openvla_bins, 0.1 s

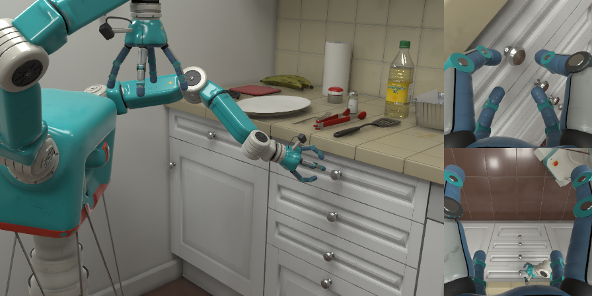R -148 -127 1014, -2 96 30, 4 -29 95, 126, tips 0 -73 123, 72 0 123, 0 72 123, -72 0 123. L 294 59 1577, 90 32 28, 28 6 -96, 52, tips 0 33 123, 32 0 123, 0 -32 123, -32 0 123. Camera 1347, 2 -96 -30

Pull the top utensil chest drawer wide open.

128 128 128 128 128 128 255 128 128 128 128 128 128 128 128 128 128 128 128 131 130 130 128 128 128 105 128 128 128 128 128 128 128 128 128 128 128 128
